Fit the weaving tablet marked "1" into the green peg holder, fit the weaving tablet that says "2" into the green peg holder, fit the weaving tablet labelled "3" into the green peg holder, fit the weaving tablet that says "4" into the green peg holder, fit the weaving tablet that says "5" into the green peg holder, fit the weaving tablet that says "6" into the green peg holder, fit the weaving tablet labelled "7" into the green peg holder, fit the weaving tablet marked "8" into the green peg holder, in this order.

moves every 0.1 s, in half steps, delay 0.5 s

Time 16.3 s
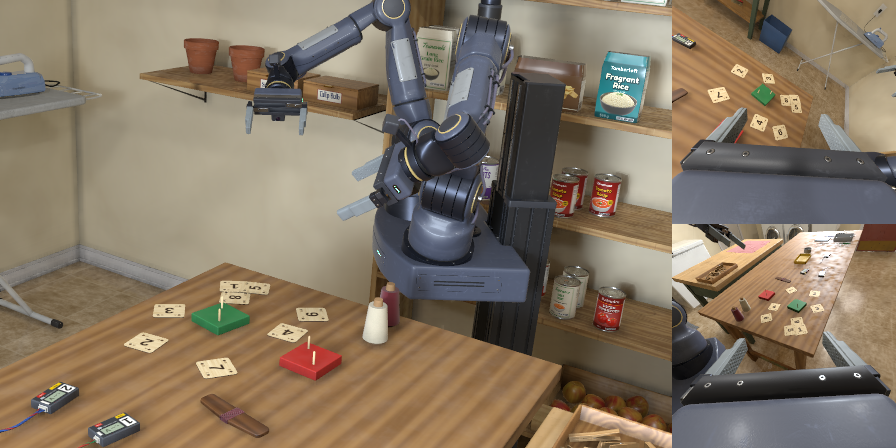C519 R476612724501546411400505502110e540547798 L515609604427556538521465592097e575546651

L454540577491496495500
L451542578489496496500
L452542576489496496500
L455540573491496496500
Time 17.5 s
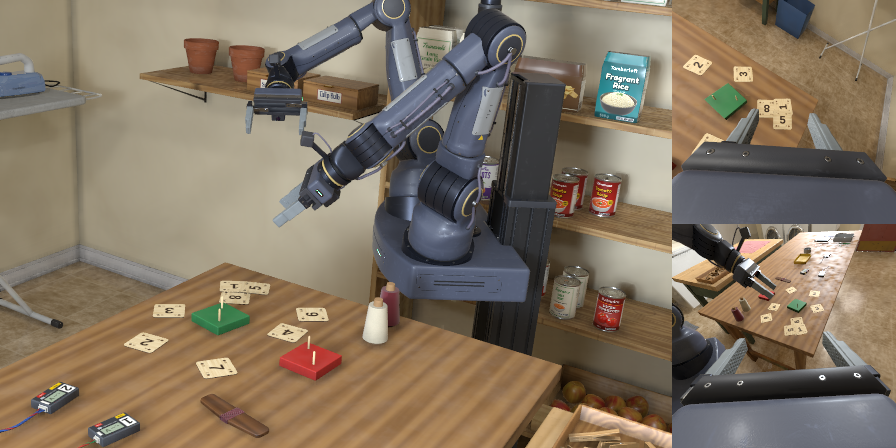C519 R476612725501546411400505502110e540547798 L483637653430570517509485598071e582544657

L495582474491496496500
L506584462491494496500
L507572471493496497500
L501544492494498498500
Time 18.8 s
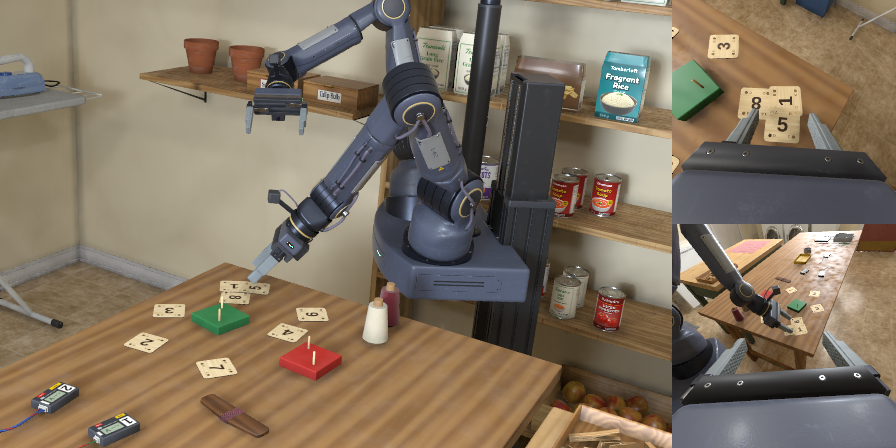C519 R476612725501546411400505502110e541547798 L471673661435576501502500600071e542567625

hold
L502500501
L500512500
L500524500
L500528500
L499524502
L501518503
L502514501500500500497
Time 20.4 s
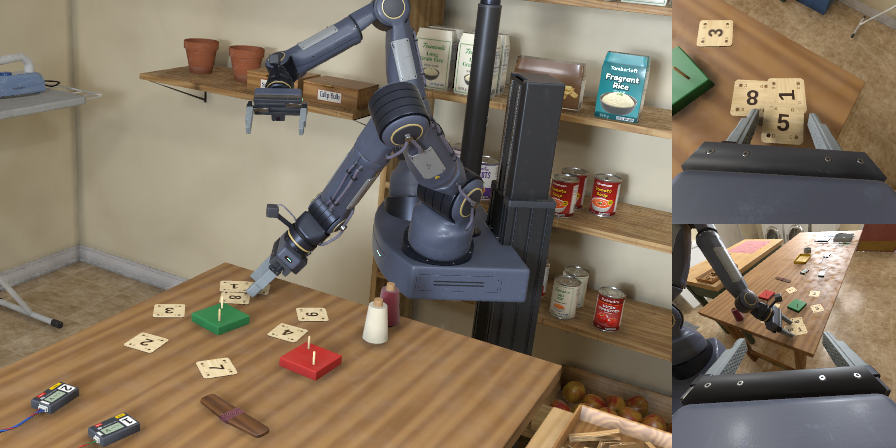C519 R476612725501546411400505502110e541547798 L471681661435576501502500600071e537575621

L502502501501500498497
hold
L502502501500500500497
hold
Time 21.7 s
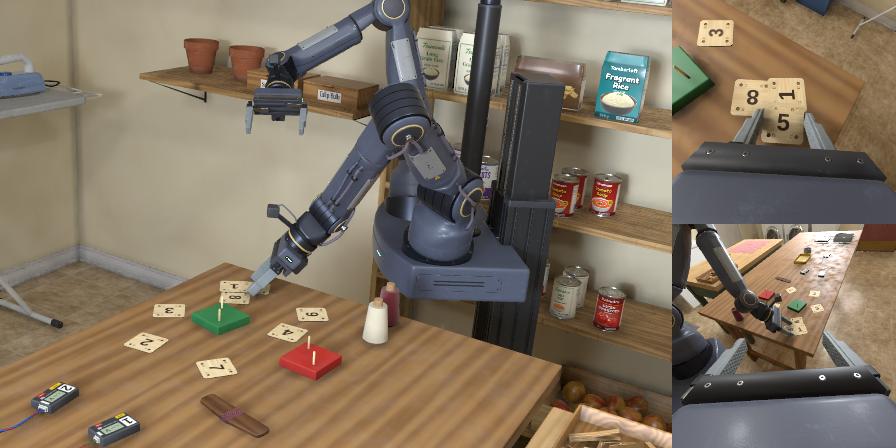C519 R476612725501546411400505502110e540547798 L471681661434575501502500600059e538575620

L508516497500500500497
L504508501500500500511
hold
L502500501
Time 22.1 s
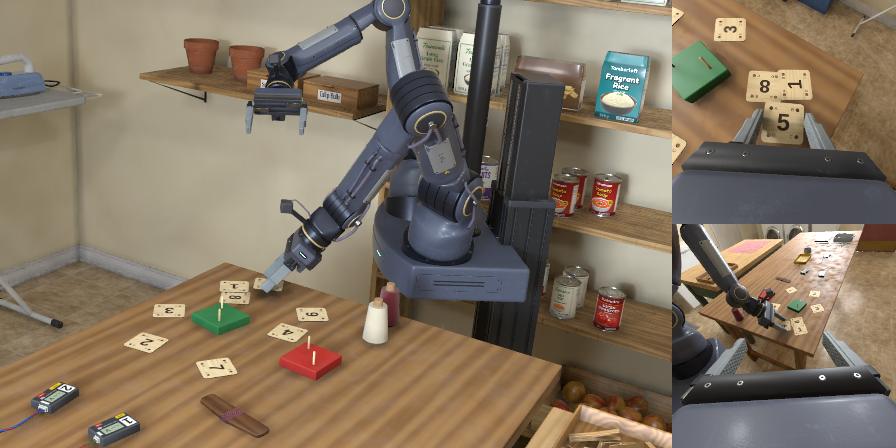C519 R476612725501546411400505502110e541547798 L480677657435576501502500600059e547570620

hold
hold
hold
L497482503500498500500
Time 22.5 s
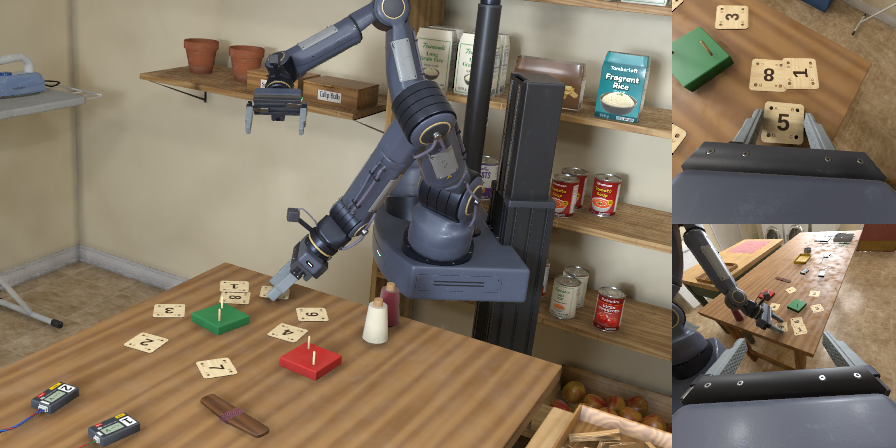C519 R476612725501546411400505502110e540547798 L482681656435576501502500600059e547573617

L488464504497496501500
L463454512497492501500
L437456519497490501500
R501500503 L421474523497490501500
L418494524497490501500
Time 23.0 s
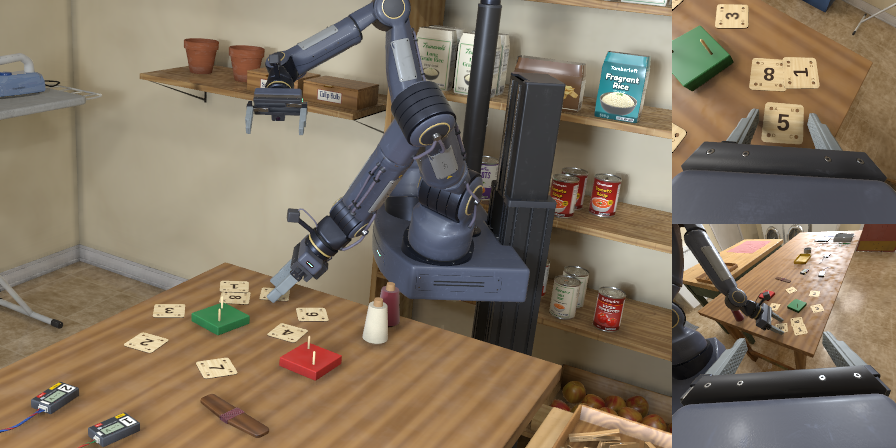C519 R476612725501546411400505502110e540547798 L482681656435576501502500600070e547574617

L442504518497492501500
L470508512
L490504503500498500500
hold
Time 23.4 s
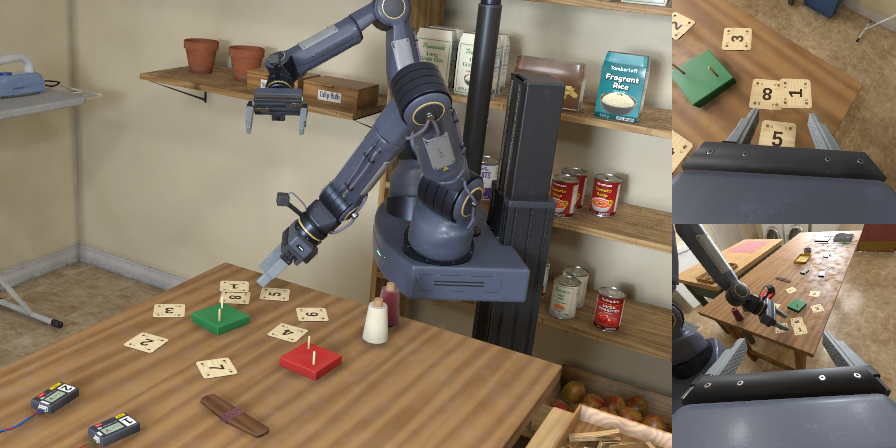C519 R476612725501546411400505502110e540547798 L474672658434575497496501600070e545566625

hold
hold
L500512500
L500524500
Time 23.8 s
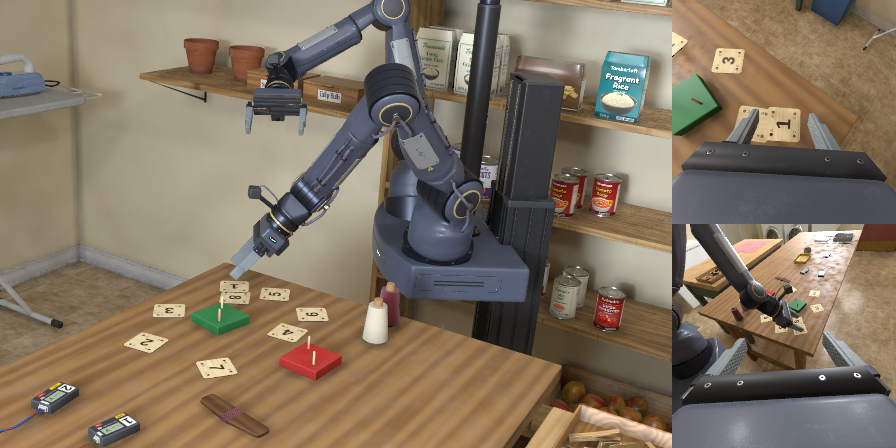C519 R476612725501546411400505502110e541547799 L461673662434575492491503600070e533569629

L500528500
L502526501
L502520501
L502514501501500503497
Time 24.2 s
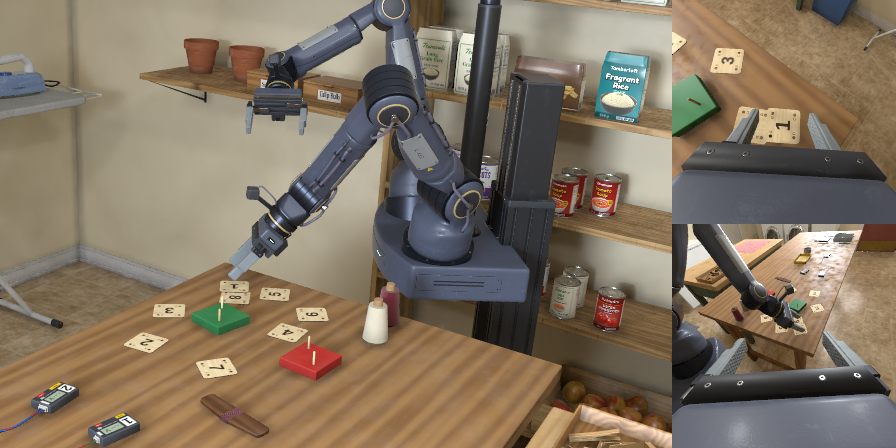C519 R476612725501546411400505502110e541547799 L460673662435575492490502599070e533569629

L502506501
L502502501500500500500
L502502501500500500497
L502502501500500500497
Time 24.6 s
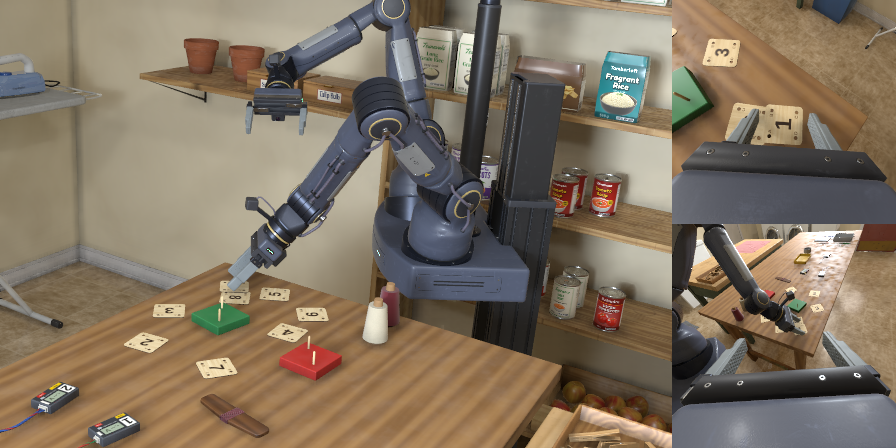C519 R476612725501546411400505502110e541547799 L460679662435575492490502599070e529575627

hold
L502502501501500498497
hold
L502502501500500500497
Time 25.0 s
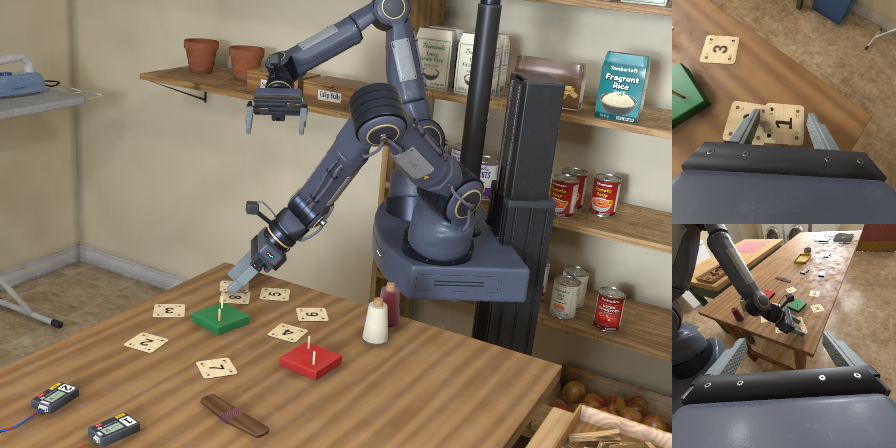C519 R476612725501546411400505502110e541547799 L460681662434575492490502599067e528577626

hold
L502502501500500500497
hold
L502498501501500498497
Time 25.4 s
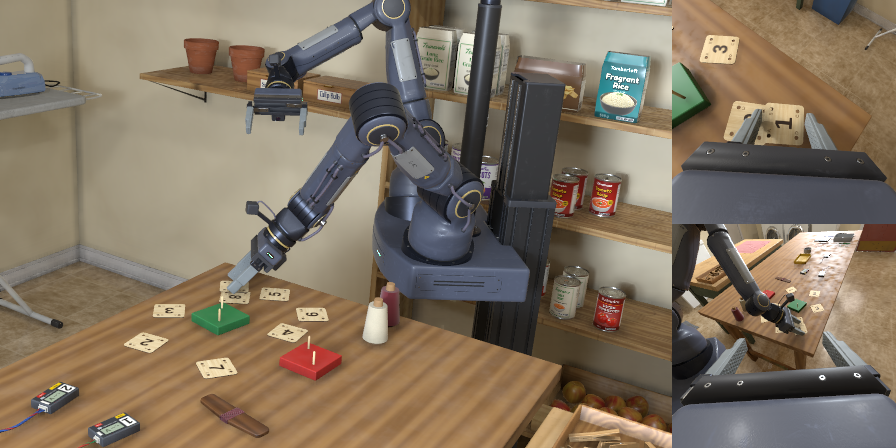C519 R476612725501546411400505502110e540547798 L460681662434575492490502599062e528577625

L502484501501494498497
L502464501500486500497
L502436501499478502497
L502420494500472500497
L502432467500468500497
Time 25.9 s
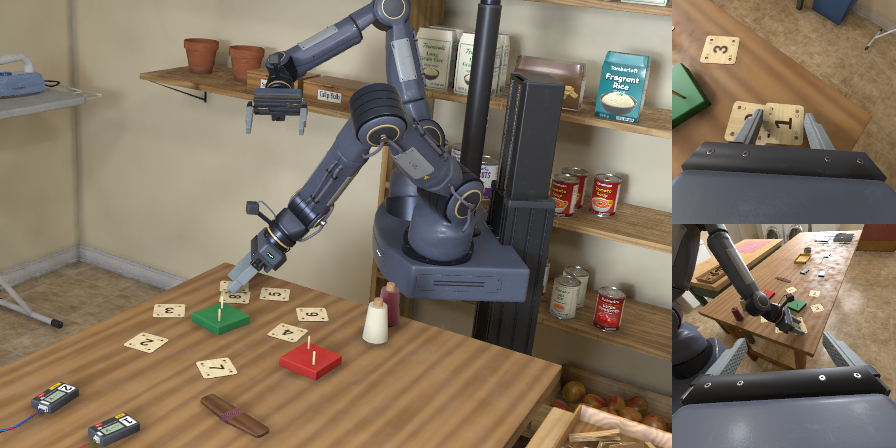C519 R476612725501546411400505502110e540547799 L460681662434574492490502599059e528577625

L502460439502468501497
L501484417502466501497
L502496409500466500497
L503500407500468500497
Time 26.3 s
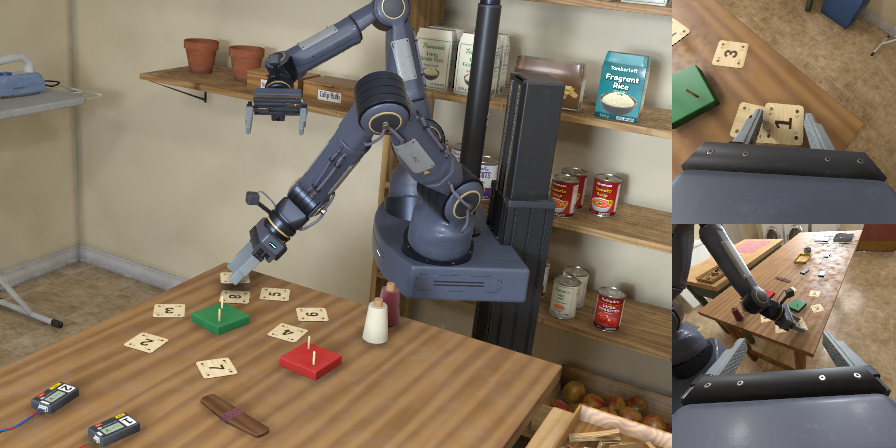C519 R476612725501546411400505502110e541547799 L460674662435575486481502598059e530571630

L503502407500468500497
L501504406499466502497
L503508413499468502497e494518481
L503516437500476500500
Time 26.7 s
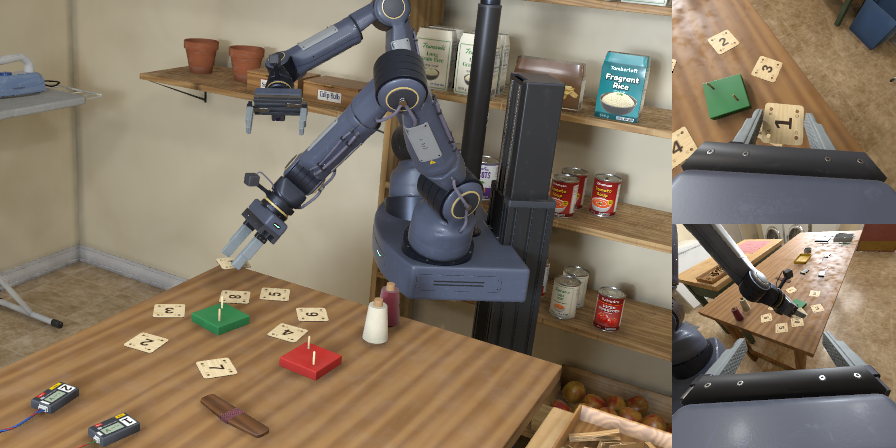C519 R476612725501546411400505502110e541547799 L460664650440575471457501590059e538563634

L503518463500484500500
L503514486500492500497
L501506496
hold
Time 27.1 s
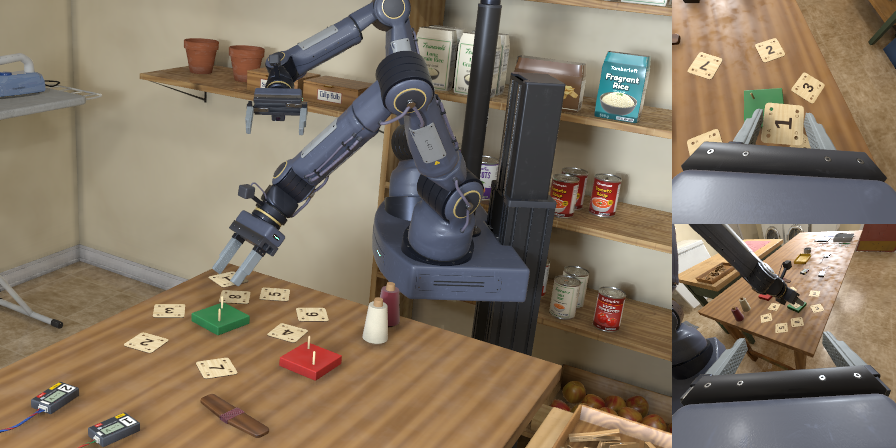C519 R476612725501546411400505502110e541547799 L460664630449575458436500577059e539564631

L501500503
hold
hold
hold
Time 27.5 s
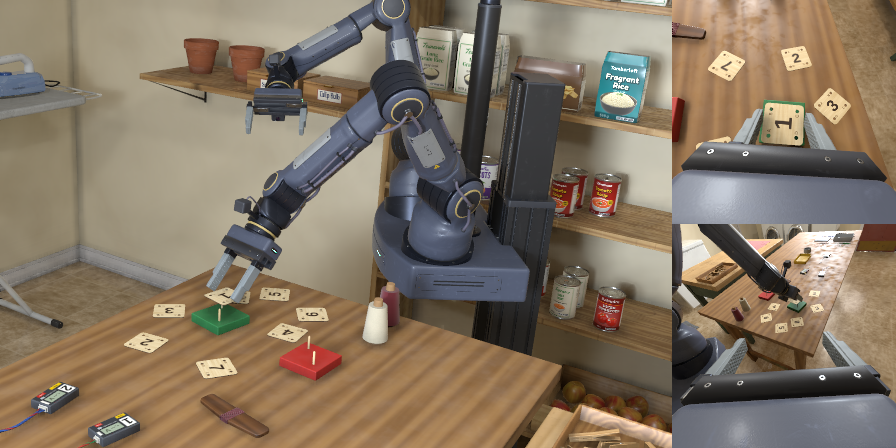C519 R476612725501546411400505502110e541547799 L460668620455575451426500568059e537567628

L502498501
L499498497
L494500493
L492502493500498500500
L496502494
L499502497
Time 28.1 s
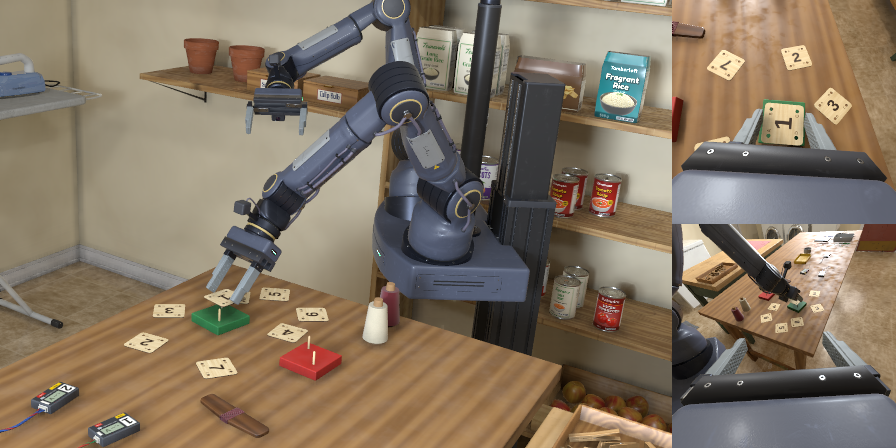C519 R476612725501546411400505502110e541547799 L460669620455575451427500568059e537568628

L502506501
L502508501
L502510501
L502512501
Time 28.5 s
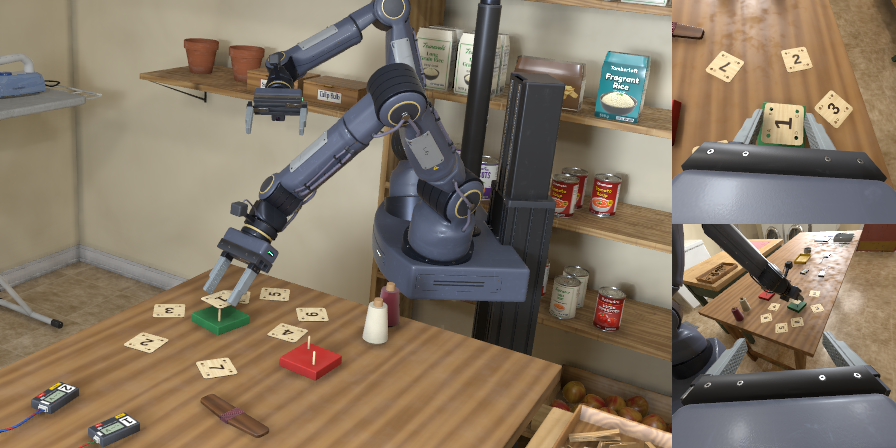C519 R476612725501546411400505502110e541547799 L459669618456575451426500567059e536568628

L502516501
L502518501
L502518501
L502512501499500502511
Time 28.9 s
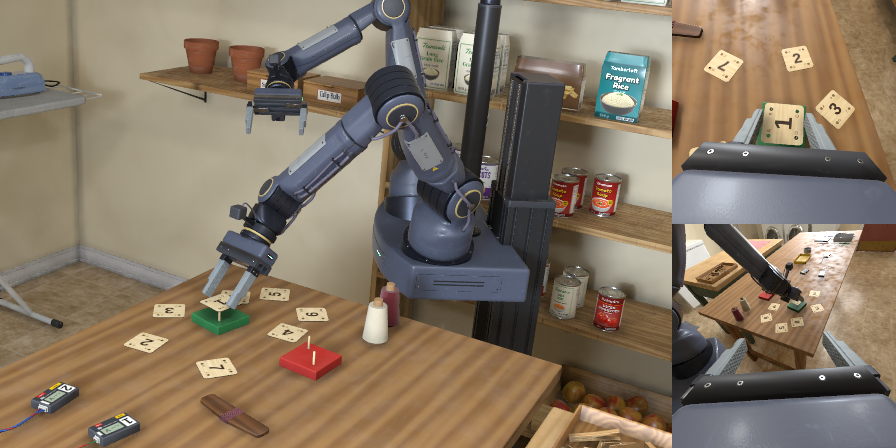C519 R476612725501546411400505502110e541547799 L459671618456575451426500567059e535569628

L502504501
L502502501500500500500
hold
L501498503
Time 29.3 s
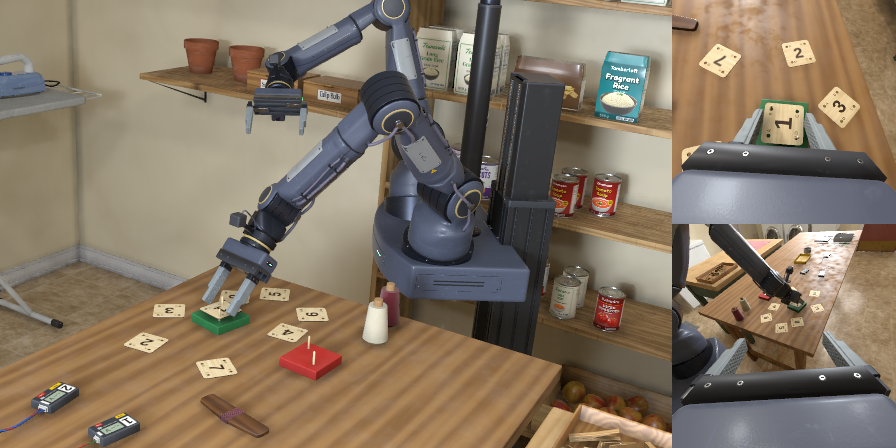C519 R476612725501546411400505502110e541547799 L459675618456575451426500567059e533572627

hold
hold
hold
hold
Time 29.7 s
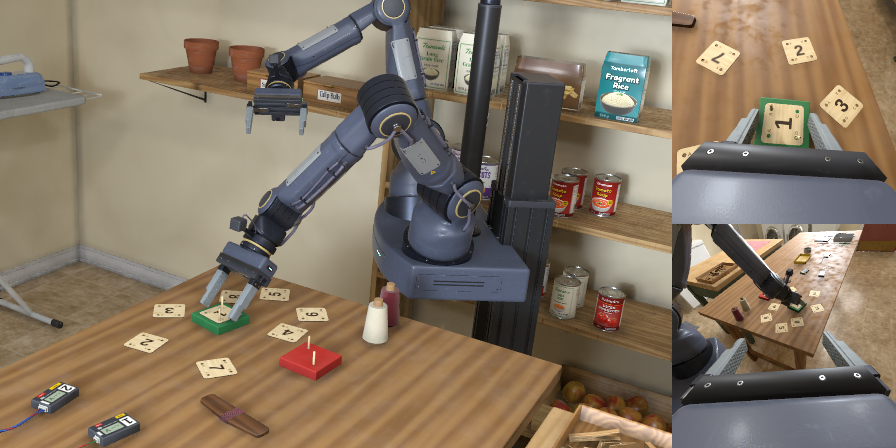C519 R476612725501546411400505502110e541547799 L459676618455575451426500567070e532573626

L502480501500496500500
L497462497499492502500
L479450481497488501500
L460452464497484501500
L444468451497482501500
L436492444497482501500
L432506442497482503500
